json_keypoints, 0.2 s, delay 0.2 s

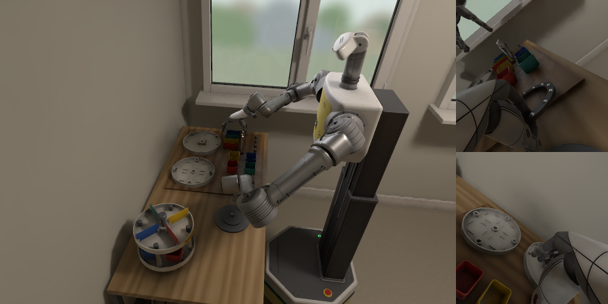R 509 -293 196, 0 0 -100, 100 1 0, 104, tips 9 -10 133, 25 112 135, 6 113 135, -11 113 131. L 468 48 32, 0 -6 -100, 2 100 -6, 0, tips 19 -45 120, 21 -56 120, 7 -47 70, -11 -45 61. Base. Camera 394 1145 1129, 9 -80 -59, -99 -12 2
{"right": {"points": [509.0, -293.5, 316.2, 447.4, -293.4, 196.1, 571.1, -292.7, 196.4], "thumb": [8.8, -10.0, 133.1], "index": [24.9, 112.3, 134.9], "middle": [6.5, 112.7, 135.3], "ring": [-11.4, 113.2, 131.3]}, "left": {"points": [467.5, 55.7, 151.7, 468.1, 58.5, 31.3, 467.8, 38.5, 32.5], "thumb": [19.0, -45.0, 119.8], "index": [20.8, -56.2, 120.1], "middle": [7.0, -46.9, 69.5], "ring": [-10.8, -45.0, 61.4]}, "base": [0.0, 0.0, 0.000]}

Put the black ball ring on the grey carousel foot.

{"right": {"points": [508.5, -292.7, 316.7, 446.9, -292.7, 196.5, 570.6, -292.0, 196.8], "thumb": [8.8, -9.9, 133.1], "index": [24.9, 112.2, 134.9], "middle": [6.5, 112.7, 135.4], "ring": [-11.4, 113.0, 131.4]}, "left": {"points": [467.5, 78.0, 188.8, 467.8, 80.7, 68.4, 467.4, 60.2, 69.6], "thumb": [18.9, -45.2, 121.9], "index": [19.5, -55.8, 123.5], "middle": [7.0, -47.1, 80.2], "ring": [-10.8, -43.2, 71.0]}}
